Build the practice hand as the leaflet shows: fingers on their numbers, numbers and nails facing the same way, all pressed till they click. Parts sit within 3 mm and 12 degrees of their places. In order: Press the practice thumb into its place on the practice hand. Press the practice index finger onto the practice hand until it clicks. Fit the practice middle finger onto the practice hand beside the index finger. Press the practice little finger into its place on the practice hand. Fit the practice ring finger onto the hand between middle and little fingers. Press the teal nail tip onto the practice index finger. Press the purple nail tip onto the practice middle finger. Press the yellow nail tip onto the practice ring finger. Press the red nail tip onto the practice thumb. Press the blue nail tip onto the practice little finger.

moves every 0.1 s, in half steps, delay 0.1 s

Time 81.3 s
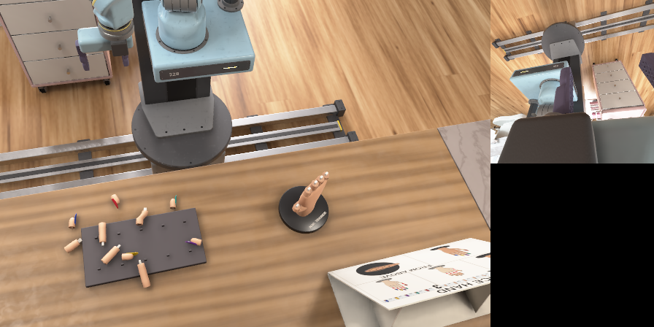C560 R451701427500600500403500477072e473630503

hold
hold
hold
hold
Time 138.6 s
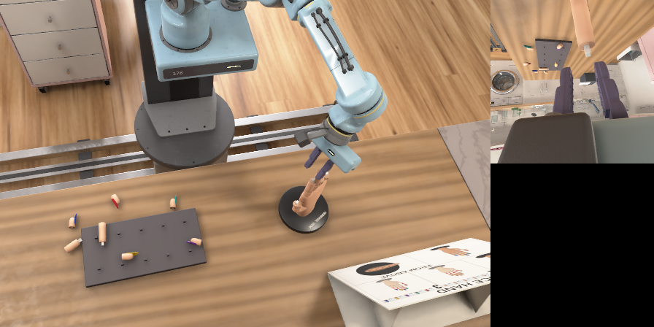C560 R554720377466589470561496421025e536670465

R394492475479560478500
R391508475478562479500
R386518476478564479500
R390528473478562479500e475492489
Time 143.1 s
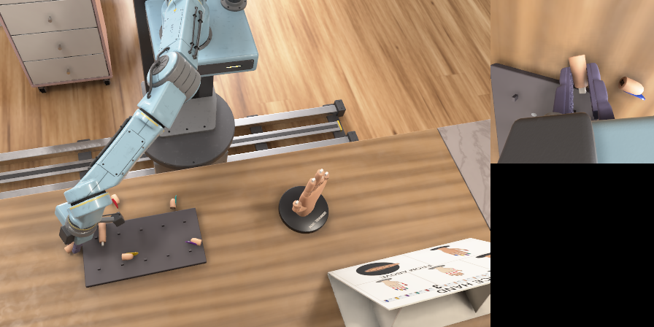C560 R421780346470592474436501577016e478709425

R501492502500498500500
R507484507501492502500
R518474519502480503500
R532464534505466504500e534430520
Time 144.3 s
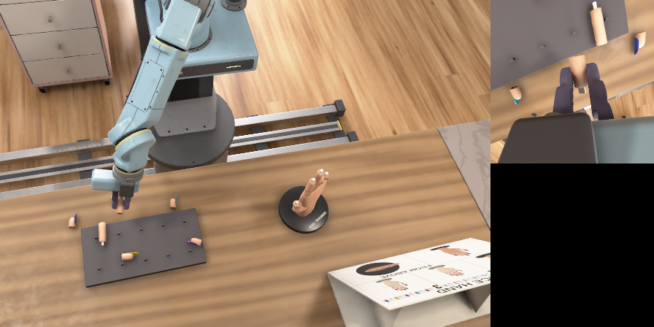C560 R452761368486590459403479487016e487665446

R593466537498430521500
R592466535496432522500
R594466531493432525500
R595470530491432526500
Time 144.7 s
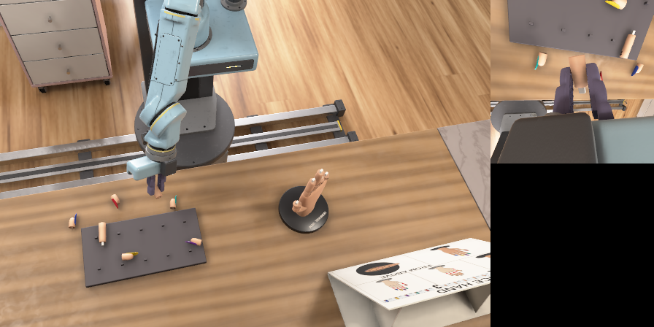C560 R473753376494587451428462441016e486653458

R594470528491434526500
R596470527490434527500
R596470524488436531500
R597472522486438532500
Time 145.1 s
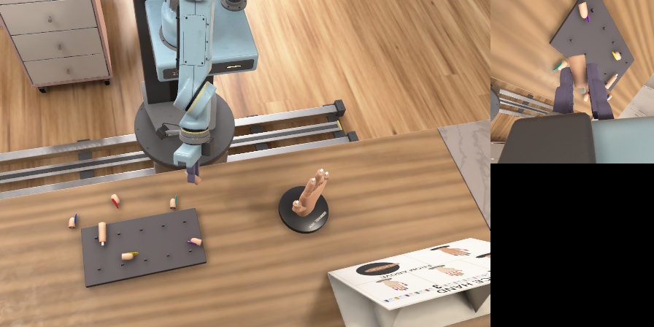C560 R494746382503583444475447419016e489646467

R598472520486438532500
R597472519485438533500
R600474516481440536500
R599474515480442537500
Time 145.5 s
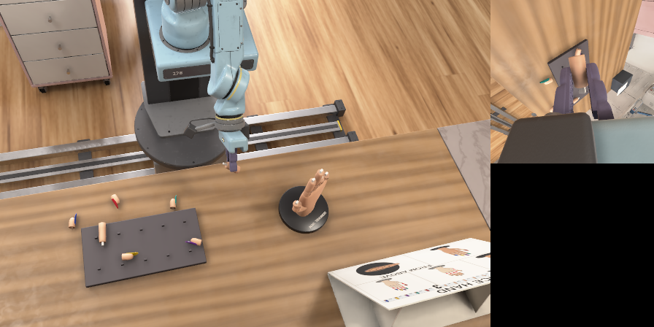C560 R516740386510578438528438427016e499643475

R603476512478442538500
R601476511476442539500
R601478506478446541500
R604480504474446543500
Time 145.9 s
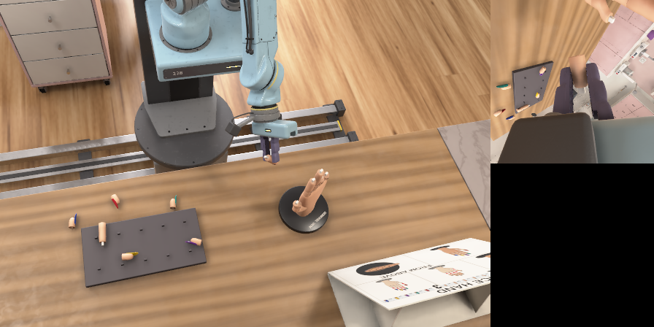C560 R538735389517571431572444460016e513643482

R603484500473448541500
R604486494472448543500
R600490485471452545500
R595496481472456543500e566544509
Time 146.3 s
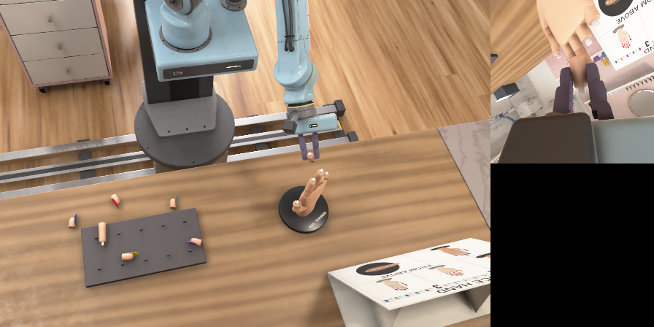C560 R561731388523563426595469503016e529649489

R581504479474462536500e556544502
R559508480479470530500
R537510486487482519500
R517508493493492507500
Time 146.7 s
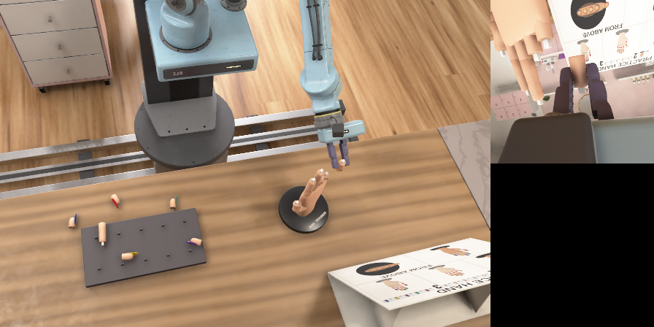C560 R577732384527556422595498531016e542658490

hold
R502500499
hold
hold
R486498508503504500500
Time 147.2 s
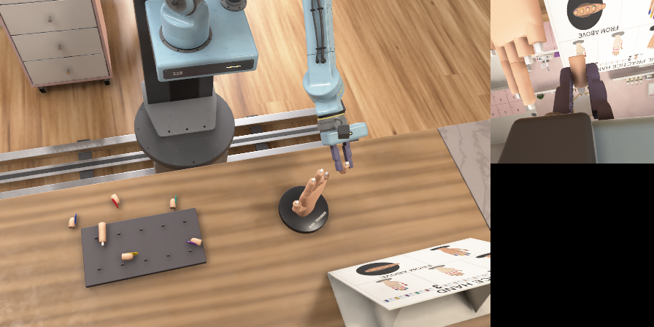C560 R578733383528555421594500533016e545661490

R467492516506508501500
R441488525507512500500
R418492530510518500500
R397496528511524502500
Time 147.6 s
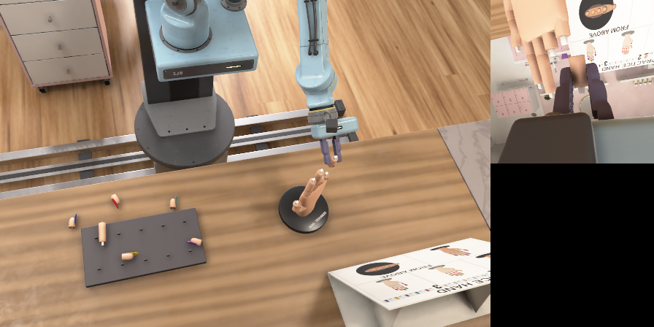C560 R569731387522558422596499527016e542657493

R383504522511528502500
R373514512511530502500
R374522502508530501500
R373528495507532503500
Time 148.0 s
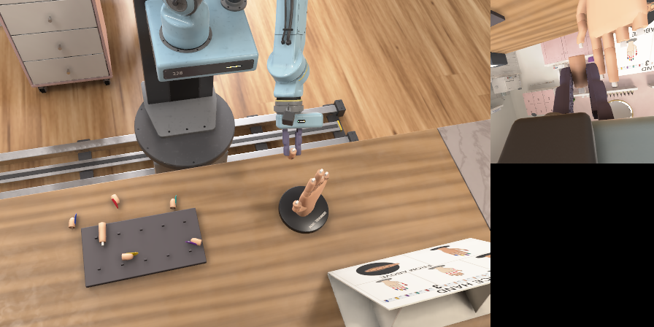C560 R543732391506565424600499506016e535650496

R380532490507530503500
R381534485504530502500
R377536480504530502500
R382540476502530503500
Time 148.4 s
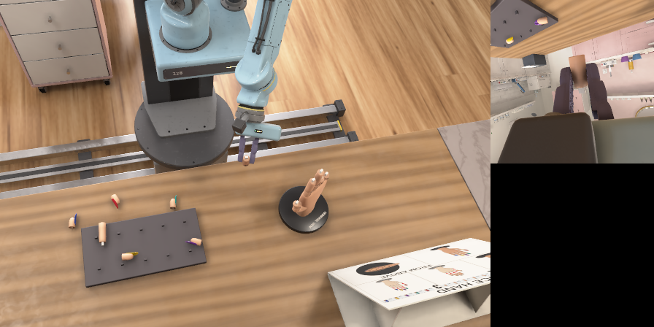C560 R517739389488567427599500483016e534652489

R381542472500532503500
R386544468498530504500
R386546464496530505500
R392546459494530505500e496560422
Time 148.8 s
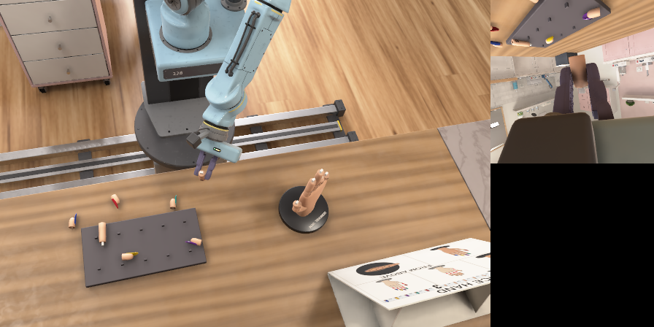C560 R491749382470567432592502461016e534660475

R394548455494530505500e490568418
R399548449492528503500
R406550444491526504500
R410554437489526505500
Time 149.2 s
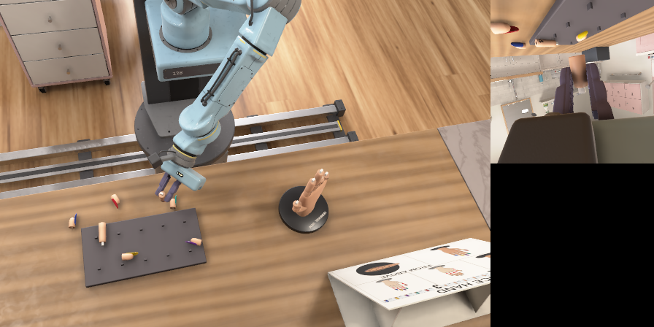C560 R468759372453562437581502441016e532675458

R423552434487526507500
R445548444490520507500
R465542454494514505500
R483528473494508502500
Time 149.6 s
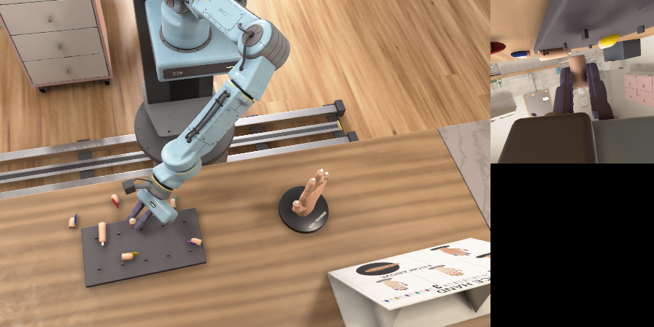C560 R453771360440556442570501428016e529696443

R493516487
R500506497
hold
hold
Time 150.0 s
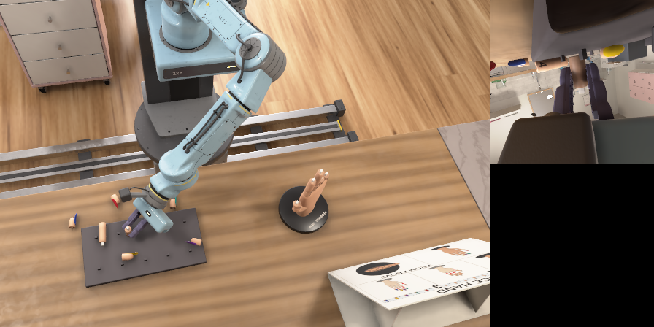C560 R451774357439554443568500427016e528704440

R502500499
hold
R500502500
R500504500497500502500
R500506500
R503508500
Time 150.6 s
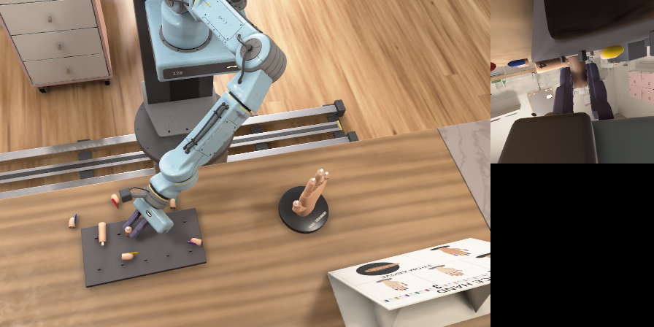C560 R451774357438553442568500427016e529705440

R500508500
R500500500
hold
hold
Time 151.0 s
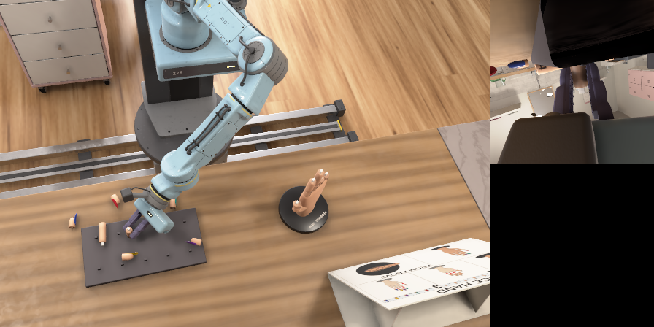C560 R451775357438552442568499427016e530707440

hold
hold
hold
R500500500500500500510
R500500500500500500509
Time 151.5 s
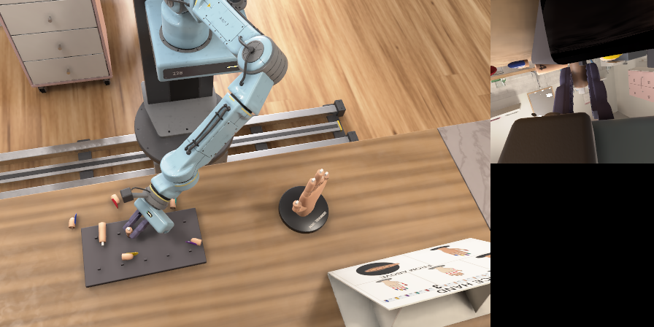C560 R451775357438553442568499427016e529706440

hold
hold
hold
R498500501
R496500505
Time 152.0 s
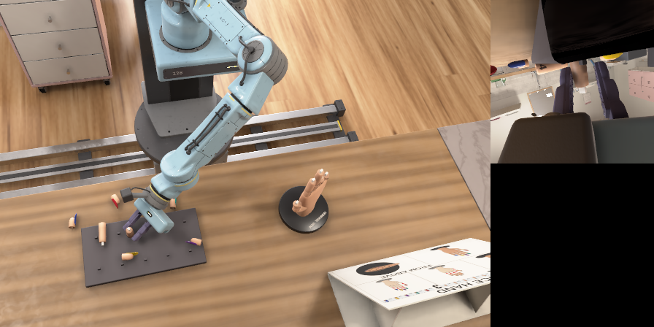C560 R451775357438553442568499427025e529706440

R499498508
R506492508499502498500
R511488509500504490500
R513486511500510480500
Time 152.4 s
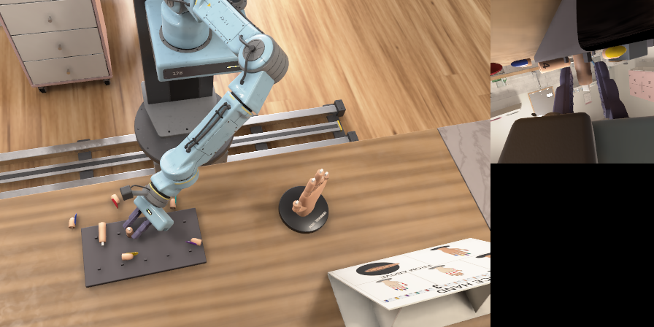C560 R451774358438553442568499427025e530705441

R510484510498518467500
R509484506499526454500
R504484502500532448500
R503484498501538447500
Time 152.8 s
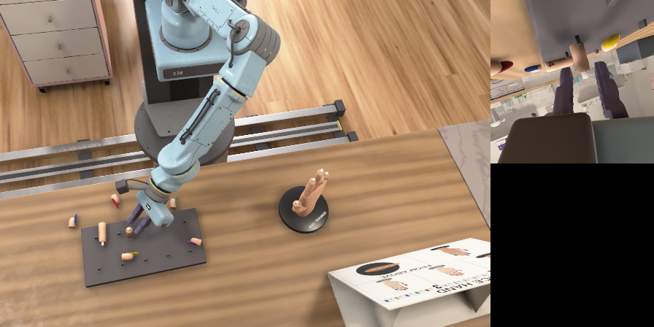C560 R454771361445567449555483418025e519689441

R503484498505542445500
R503484498507542448500
R502486496511546450500e429488490
R502488496513548453500
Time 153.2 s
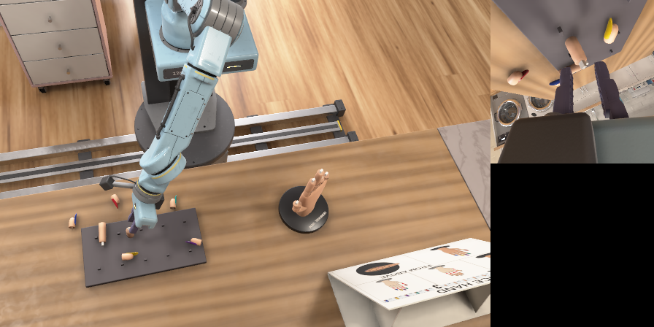C560 R454768360463586465518470406025e499677440

R501490494515550455500
R498490494518552460500
R498496494520550463500
R499502496519544469500
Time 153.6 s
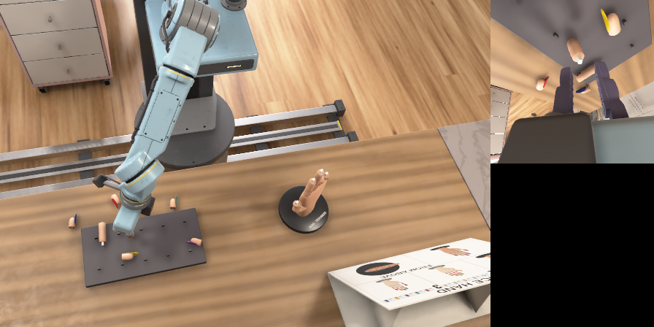C560 R454765359484598485474482405025e487680436

R500504497516534478500
R502506499512522486500
R500504500507512493500
hold
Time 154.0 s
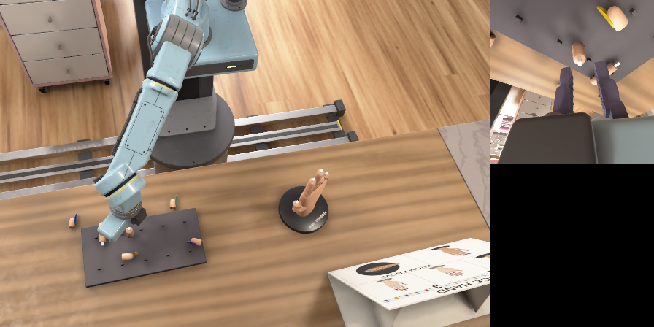C560 R455766358500600499449499414025e480688432

hold
R500506503
R500512503
R500522503
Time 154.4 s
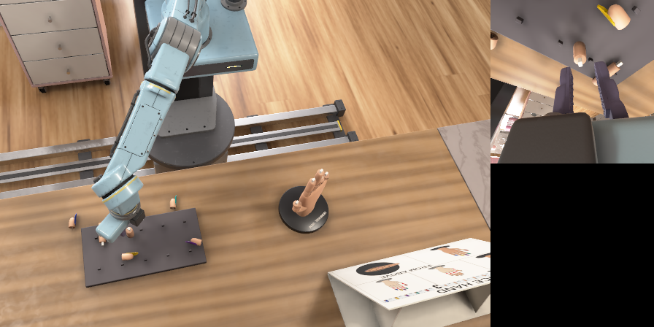C560 R454766359501600500447501415025e479689432

R500530503
R500532500
R500528500
R499518498
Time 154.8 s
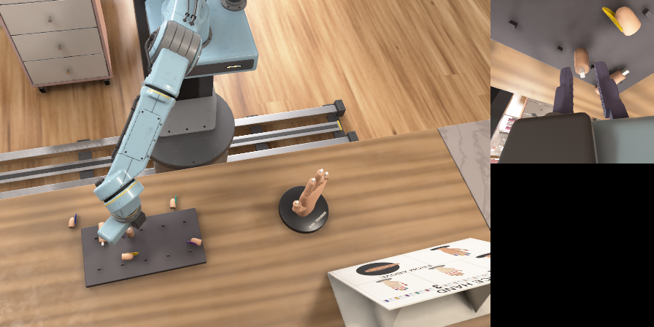C560 R454772359501600501447501415025e479691431

R499512498
hold
hold
hold
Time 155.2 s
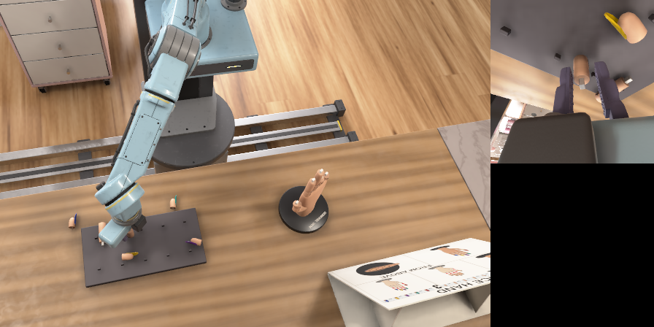C560 R454775359501600501447501415025e479693430

R500500500500500500475
hold
hold
hold
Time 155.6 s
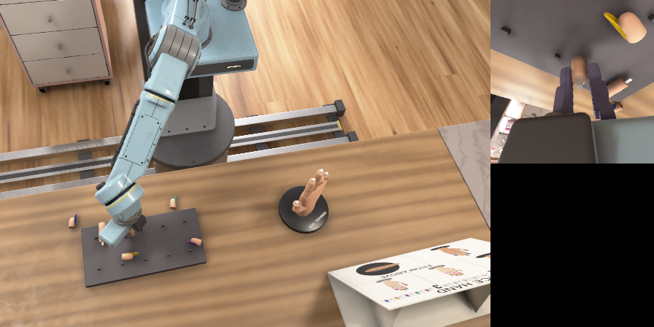C560 R454775359501600500447501415017e479693430

hold
hold
R500496500
R501490502
R508478511500494500500
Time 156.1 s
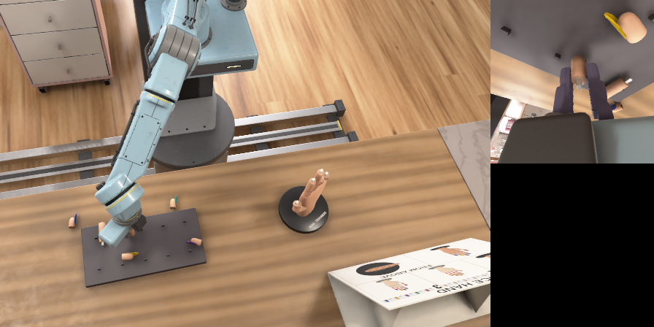C560 R454775359501600501447501415016e479693430

R520464525500488500500
R540450538500480500500e535436532
R562442549500472500500e548422542
R580442553500466500500e549420551
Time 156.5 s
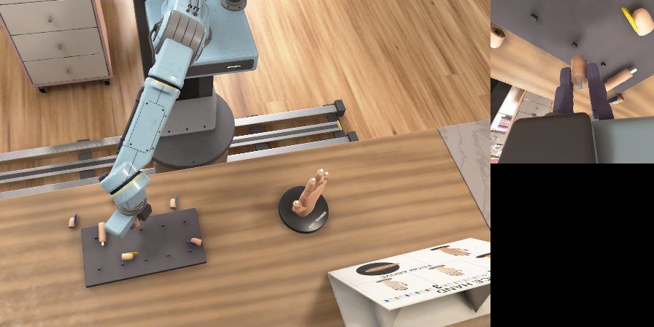C560 R459767364501600500455501411016e483683434

R595442553502462499500e549426554
R603444547502462499500
R609444542500462500500
R607448539500462500500
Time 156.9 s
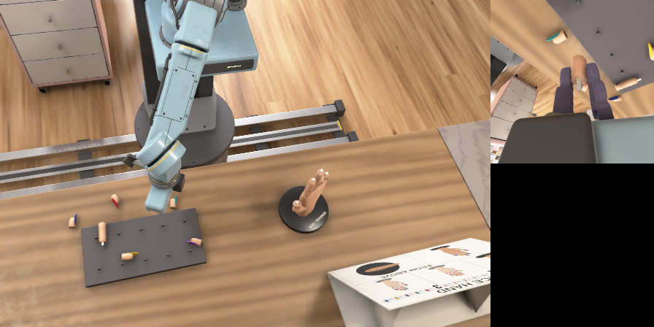C560 R479755375502600501480501402016e493667446

R612450535502462499500
R612452533503464500500
R615454530502462499500e545480539
R614458529500462500500
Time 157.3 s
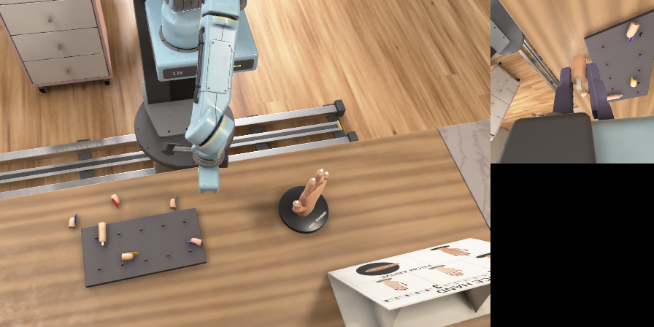C560 R503744382501600501509501400016e502658456

R617460526500462500500
R620462522500462500500
R617468519502464499500
R622474516502464499500
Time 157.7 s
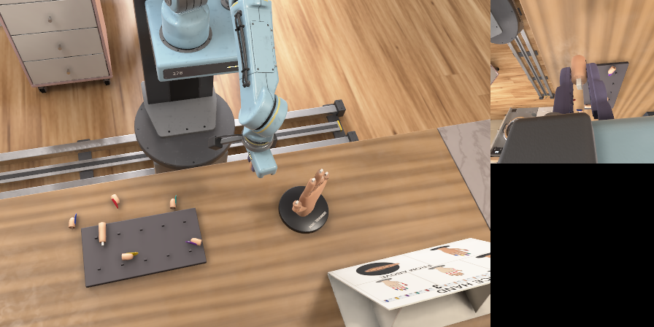C560 R528735388501600501537501407016e511656463

R621482511499462498500
R615490506499464498500
R597500502502472499500e548542488
R570508499502480499500
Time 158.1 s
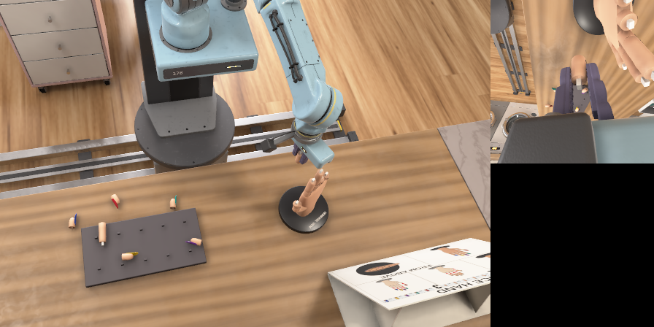C560 R555730391501600502561501421016e520661462

R543512498499488498500
R518508497499494498500
hold
hold
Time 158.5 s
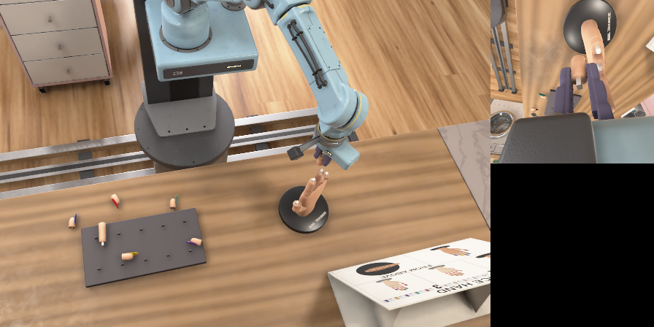C560 R565732390501600502570501428016e526667460

hold
R507502493
R516504484501500502500
R519510479503498500500
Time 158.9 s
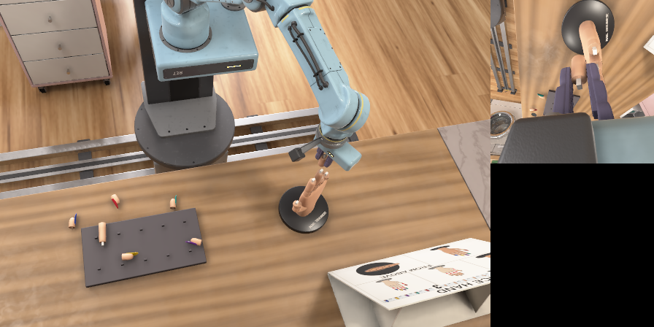C560 R566732389501600502570501428016e526668460

R519516479503498500500
R512518486
R505518494
R500512500
